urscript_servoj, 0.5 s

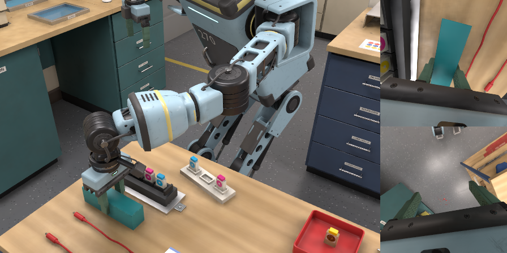R joints 131 37 -80 130 -70 97 -85, 343 -125 210, 0 0 -100, 0 100 0, 110. L joints 111 32 -88 45 87 -85 -55, 666 362 28, -1 0 -100, 93 37 -1, 40. Torso joints 392. Camera 875 1045 724, -44 -70 -57, -85 53 0
servoj([2.2871, 0.6501, -1.3928, 2.2688, -1.2273, 1.6905, -1.4857]) # right
rq_move(0) # right
servoj([1.9354, 0.5549, -1.5349, 0.7825, 1.5182, -1.4843, -0.9628]) # left
rq_move(163) # left
set_torso([0.392])

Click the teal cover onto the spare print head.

servoj([2.2833, 0.6501, -1.3959, 2.2704, -1.2311, 1.6881, -1.4851]) # right
servoj([2.0695, 0.6179, -1.5267, 0.9130, 1.5491, -1.6252, -0.8959]) # left
rq_move(255) # left
set_torso([0.393])
